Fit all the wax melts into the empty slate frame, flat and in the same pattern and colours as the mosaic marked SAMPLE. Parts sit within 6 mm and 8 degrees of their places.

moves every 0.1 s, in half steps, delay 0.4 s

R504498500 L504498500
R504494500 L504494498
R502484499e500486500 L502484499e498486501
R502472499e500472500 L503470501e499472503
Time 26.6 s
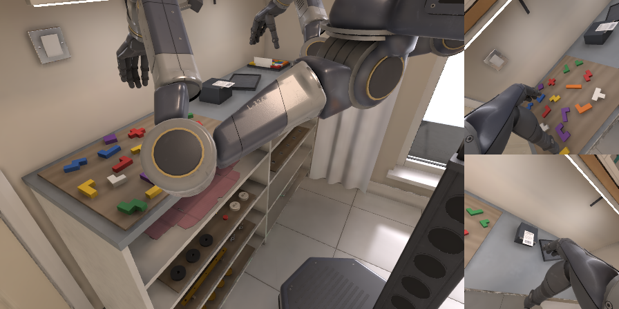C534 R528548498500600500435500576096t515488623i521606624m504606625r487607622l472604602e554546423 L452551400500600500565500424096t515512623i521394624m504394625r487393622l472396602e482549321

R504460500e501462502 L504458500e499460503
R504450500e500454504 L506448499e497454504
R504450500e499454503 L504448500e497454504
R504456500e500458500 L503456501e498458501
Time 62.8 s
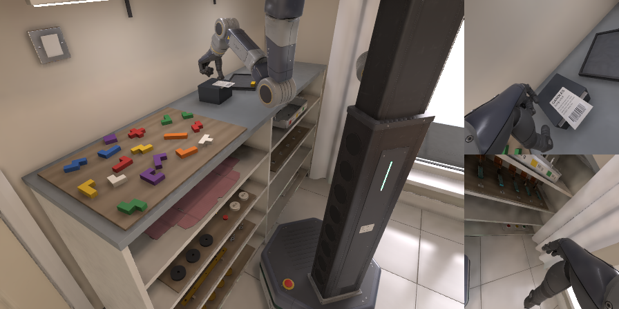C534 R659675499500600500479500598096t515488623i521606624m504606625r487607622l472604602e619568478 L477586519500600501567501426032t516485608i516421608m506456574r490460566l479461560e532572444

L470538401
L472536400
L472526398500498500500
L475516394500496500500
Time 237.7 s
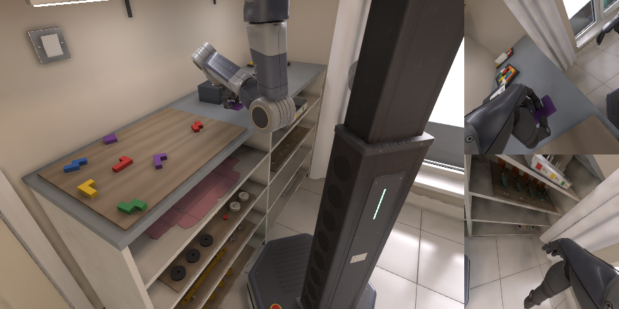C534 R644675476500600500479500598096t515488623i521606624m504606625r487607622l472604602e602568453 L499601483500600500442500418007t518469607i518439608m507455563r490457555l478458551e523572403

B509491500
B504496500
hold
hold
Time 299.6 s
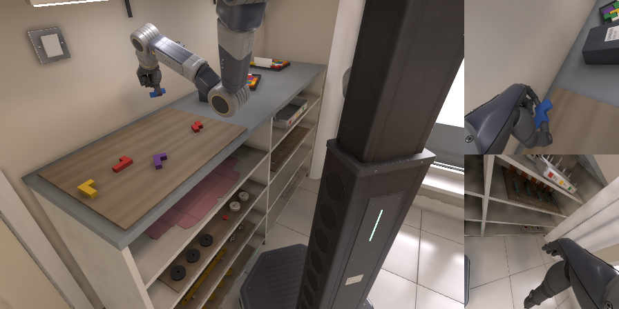C534 R634675462500600500478500598096t515488623i521606624m504606625r487607622l472604602e592568437 L431585486500600500540500409022t517478607i517429608m506455562r490457556l478459551e496567422

B548449500
B546451500
B545453500
B543454500
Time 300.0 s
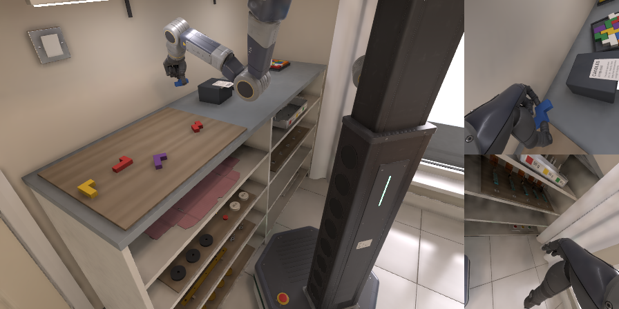C534 R652675489500600500478500598096t515488623i521606624m504606625r487607622l472604602e610568464 L449585512500600500540500409022t517478607i517429608m506455562r490457556l478459551e514567448

B541456500
B539459500
B537462500
B534464500
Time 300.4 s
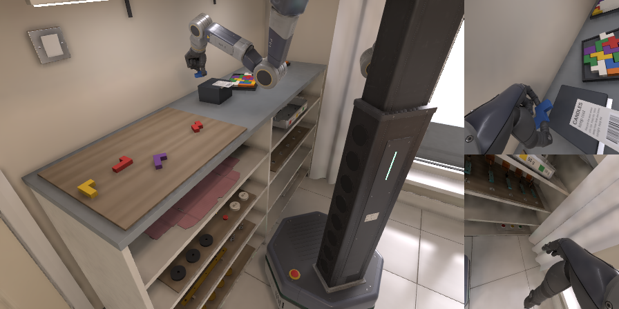C534 R669675514500600500478500597096t515488623i521606624m504606625r487607622l472604602e627568489 L466585537500600500540500409022t517478607i517429608m506455562r490457556l478459551e531567473

B531467500
B527471500
B524475500
B521478500
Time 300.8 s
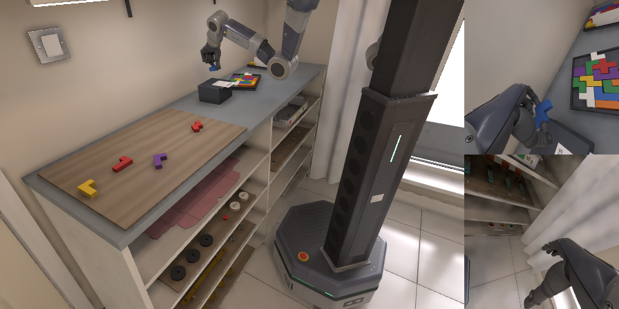C534 R681675532500600500478500597096t515488623i521606624m504606625r487607622l472604602e641568511 L479585556500600500540500409022t517478607i517429608m506455562r490457556l478459551e545567495

B517482500
B513486500
B510489500
B507493500
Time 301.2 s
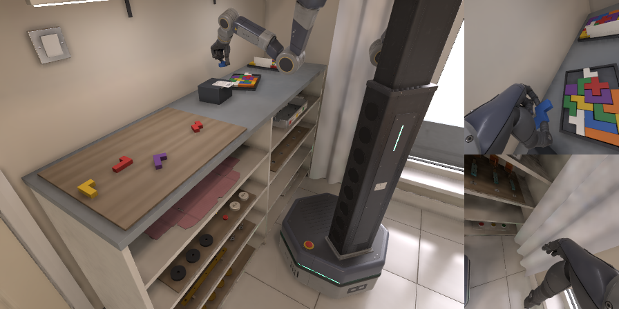C534 R693675549500600500478500597096t515488623i521606624m504606625r487607622l472604602e652568526 L490585572500600500540500409022t517478607i517429608m506455562r490457556l478459551e556567510

hold
hold
hold
hold
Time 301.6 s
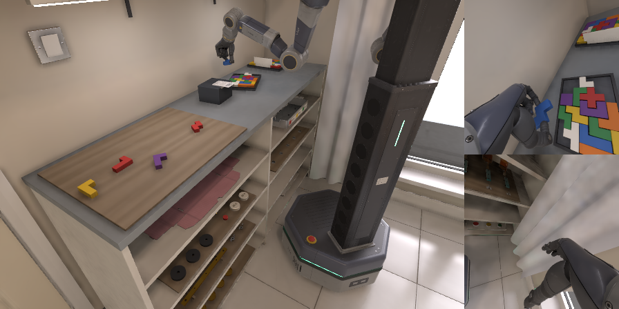C534 R697675556500600500478500597096t515488623i521606624m504606625r487607622l472604602e657568534 L495585579500600500540500409022t517478607i517429608m506455562r490457556l478459551e561567518

hold
hold
L508502503500496500500
L515506504500490500500
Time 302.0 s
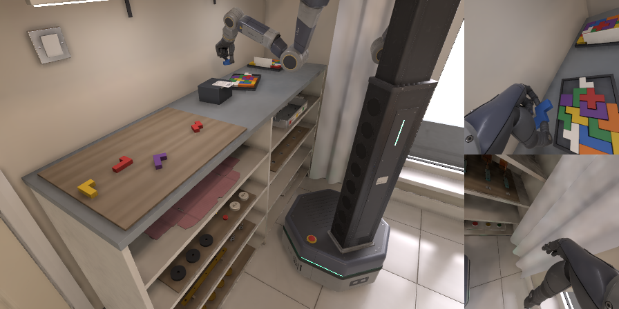C534 R697675556500600500478500598096t515488623i521606624m504606625r487607622l472604602e657568534 L494585579500600500540500409022t517478607i517429608m506455562r490457556l478459551e561567518

L522510505500482500500
L529514510500476500500
L537518516500472500500
L542520517498468501500
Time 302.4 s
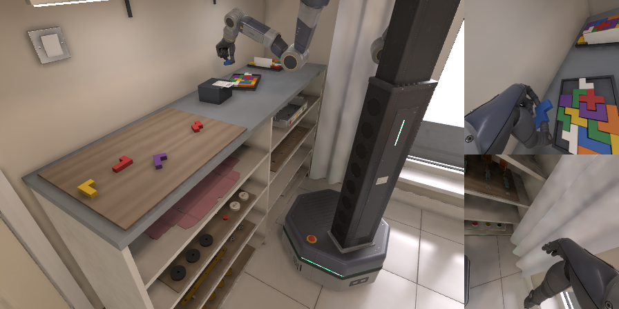C534 R697675556500600500478500598096t515488623i521606624m504606625r487607622l472604602e657568534 L495586580501600500543499410022t517478607i517429608m506455562r490457556l478459551e562567518

L544524517498466501500
L545524516500466500500
L545522516500466500500
L544522517500466500500
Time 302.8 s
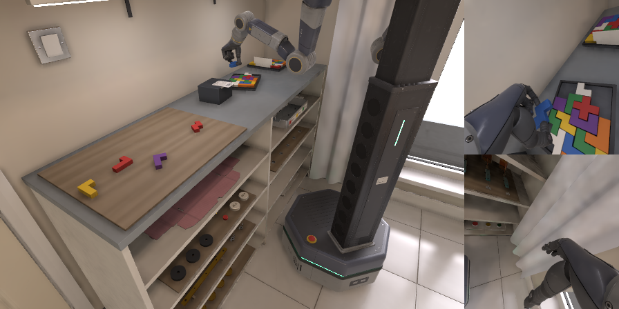C534 R697675556500600500478500598096t515488623i521606624m504606625r487607622l472604602e657568534 L502590583501600499559499420022t517478607i517429608m506455562r490457556l478459551e567569514

L545524516499466498500
L545524514499466498500
L545520514500466500500
L543516515500468500500
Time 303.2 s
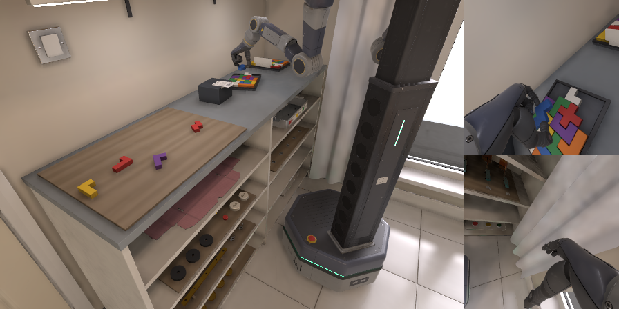C534 R697675556500600500478500598096t515488623i521606624m504606625r487607622l472604602e657568534 L512595587501600499578499438022t517478607i517429608m506455562r490457556l478459551e572570510

L537514513500472500500
L531514509500476500500
L522514505499484498500
L514510502499490498500
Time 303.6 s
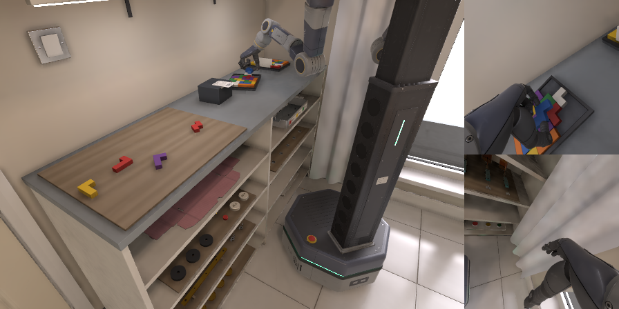C534 R697675556500600500478500598096t515488623i521606624m504606625r487607622l472604602e657568534 L522600590501600499592498460022t517478607i517429608m506455562r490457556l478459551e574570510

hold
L502500499500498500500
hold
hold
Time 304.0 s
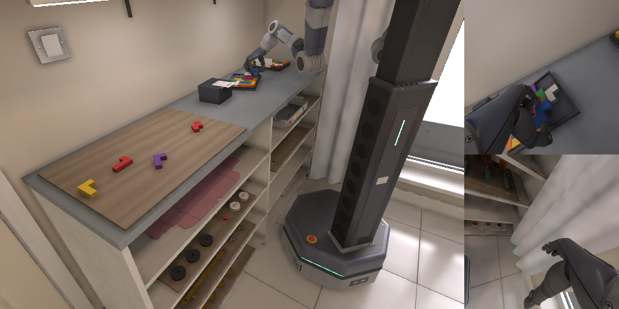C534 R697675556500600500478500598096t515488623i521606624m504606625r487607622l472604602e657568534 L528603593502600499597498475022t517478607i517429608m506455562r490457556l478459551e576570512

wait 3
L502502504
L503506510500502500500
L502506513
L501504511503502501500
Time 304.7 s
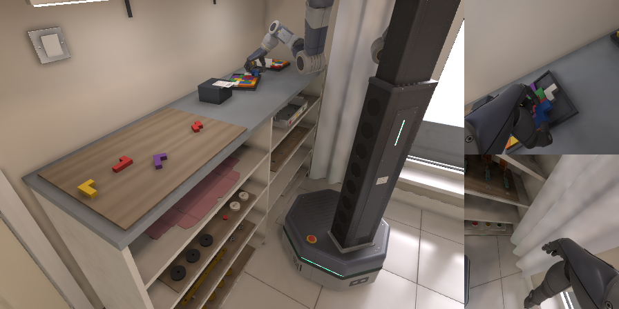C534 R697675556500600500478500598096t515488623i521606624m504606625r487607622l472604602e657568534 L529604593502600499597498477022t517478607i517429608m506455562r490457556l478459551e576569513

L501500506
L502502499
hold
hold
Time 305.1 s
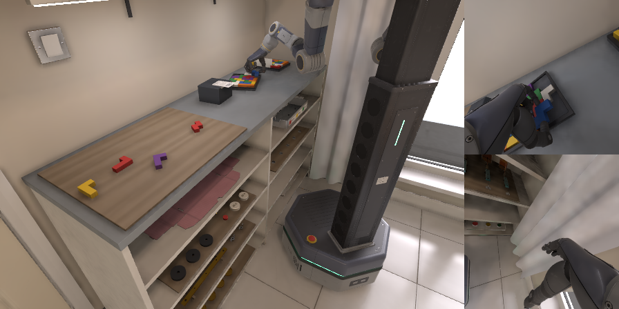C534 R697675556500600500478500598096t515488623i521606624m504606625r487607622l472604602e657568534 L529605595502600499597498476022t517478607i517429608m506455562r490457556l478459551e576569515

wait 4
L499500498499500498500
L499504498
L499506498
L499506498
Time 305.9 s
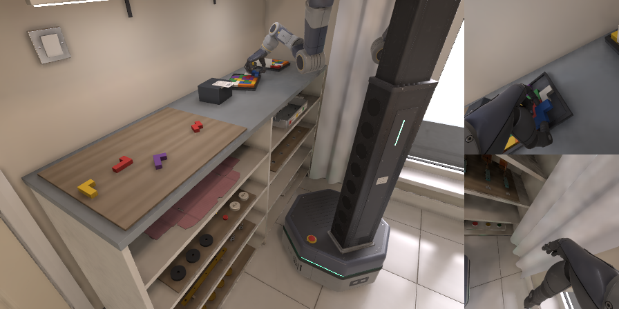C534 R697675556500600500478500598096t515488623i521606624m504606625r487607622l472604602e657568534 L529606596501600500597498475022t517478607i517429608m506455562r490457556l478459551e576569515

L498506496
L497504495
L497502495
L496502497
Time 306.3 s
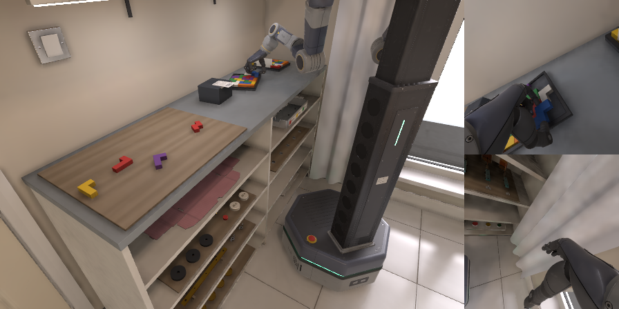C534 R697675556500600500478500598096t515488623i521606624m504606625r487607622l472604602e657568534 L529607596502600499597498475022t517478607i517429608m506455562r490457556l478459551e576569515

hold
hold
L501498497
hold
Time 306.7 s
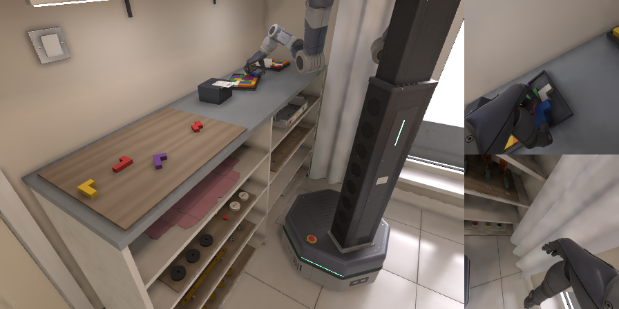C534 R697675556500600500478500598096t515488623i521606624m504606625r487607622l472604602e657568534 L528608595502600499597498475022t517478607i517429608m506455562r490457556l478459551e576569514

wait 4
Lt500496499i501504499
Lt499500500i500501500
Lt500502500i500499500
Lt500503500i500497500
Lt498504500i499496500
Lt499504500i499494499m500501503r500501502l500501501
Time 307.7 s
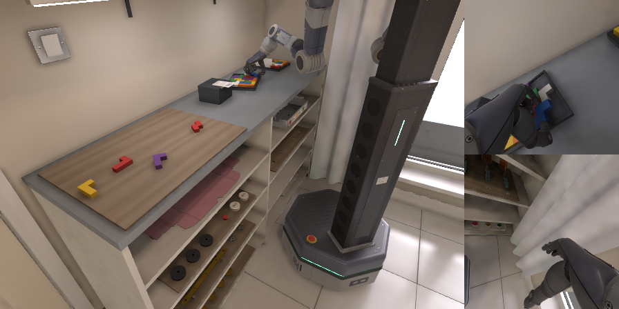C534 R697675556500600500478500598096t515488623i521606624m504606625r487607622l472604602e657568534 L528608595502600499597498475022t517478607i517429608m506455562r490457556l478459551e576569514

Lt500503500i499495500m500501506r500504504l500501504
Lr500501505l500501503
Lm500500506r500501503l501501506
Li500501500m500500506r499499504l501501504
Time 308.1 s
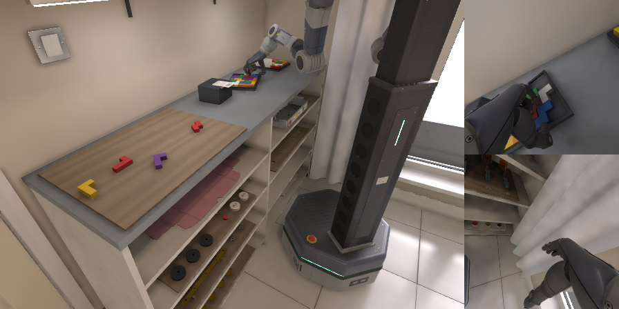C534 R697675556500600500478500598096t515488623i521606624m504606625r487607622l472604602e657568534 L528608595502600499597498475026t516482607i517426608m506455562r490457556l478459551e576569514

Li500501500l501501504
Lr500500503l500500502
Lm500500501r500500502
Lr500500502
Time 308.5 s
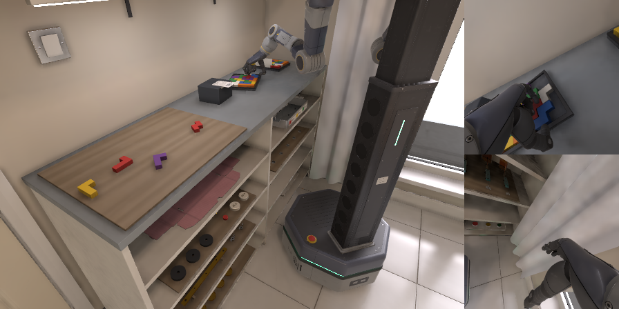C534 R697675556500600500478500598096t515488623i521606624m504606625r487607622l472604602e657568534 L528608595502600499597498475031t516484607i516422608m506456569r490459560l478460555e576569514

Li500499500
L498490496t500501501i500498501r500501501
L497476495
L484468481500498500500r500501501
L462470458500492500500
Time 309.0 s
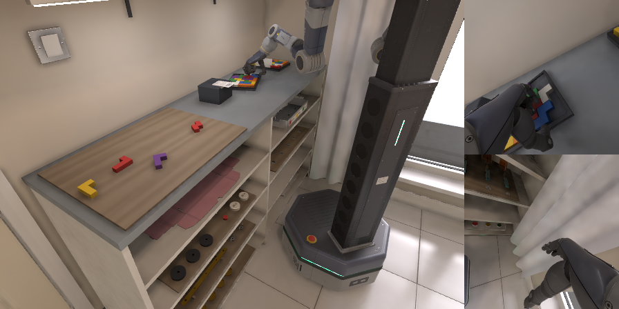C534 R697675556500600500478500598096t515488623i521606624m504606625r487607622l472604602e657568534 L528608595502600499597498475030t516484607i516423608m506456574r490459565l478461559e576569514

L441474438500488500500
L430478425500488500500
L428474421501488502500
L430466421501486502500
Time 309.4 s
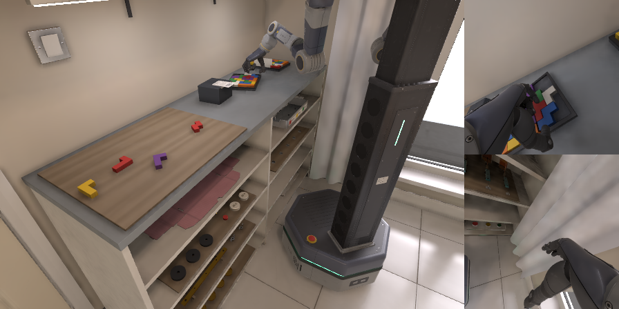C534 R697675556500600500478500598096t515488623i521606624m504606625r487607622l472604602e657568534 L527605595502600499597498476032t516485608i516421608m506456574r490460566l478461559e576569514

L435460421498486501500
L437458421498486501500
L437462417500486500500
L437472413500486500500
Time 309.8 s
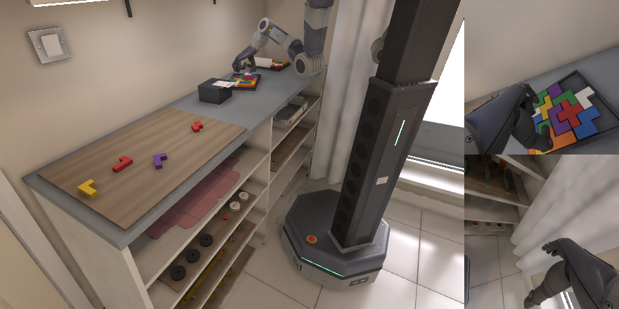C534 R697675556500600500478500597096t515488623i521606624m504606625r487607622l472604602e657568534 L512598579502600500599498485032t516485608i516421609m506456574r490460566l478461559e574571509

L442482408498486501500
L445488405499486503500
L446492404501486502500
L450494402501484502500
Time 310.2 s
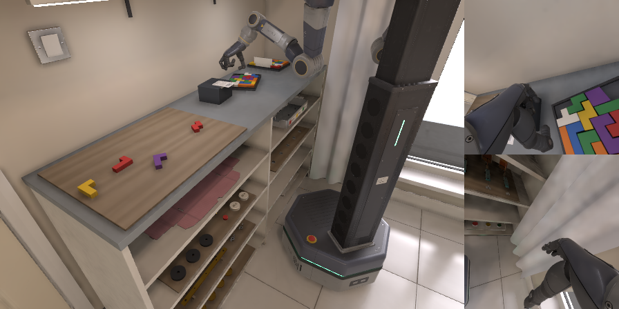C534 R697675556500600500478500598096t515488623i521606624m504606625r487607622l472604602e657568534 L499590563502600500600498495032t516485608i516421609m506456574r490460566l478461559e572571508

L455496399500484500500
L461500397500486500500
L463506396499486503500
L467512396499486503500
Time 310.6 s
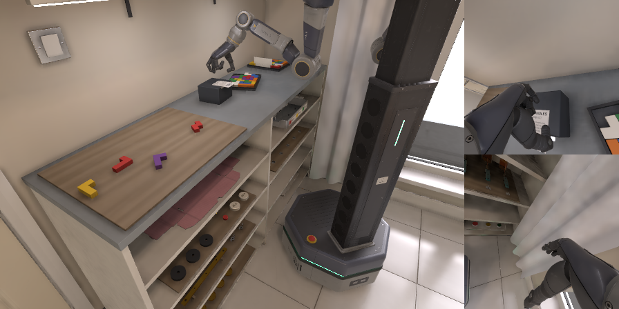C534 R697675556500600500478500597096t515488623i521606624m504606625r487607622l472604602e657568534 L485587540502600500600498507032t516485608i516421609m506456574r490460566l478461559e571571506

L472520396500486500500
L474530397500486500500
L478538400499486503500
L482542400499486503500
